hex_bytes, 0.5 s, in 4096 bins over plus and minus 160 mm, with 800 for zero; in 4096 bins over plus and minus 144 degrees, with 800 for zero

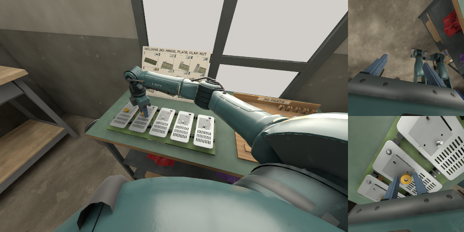R -159 430 443, 0 100 0, 61 0 -79, 38. L -419 273 32, 0 100 0, 92 0 38, 94. Base. Head -25 46. Camera 482, 0 72 70, 100 0 0

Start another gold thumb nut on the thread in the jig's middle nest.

9C59485DF8018007CF9AA800800800800800800248800800800800800
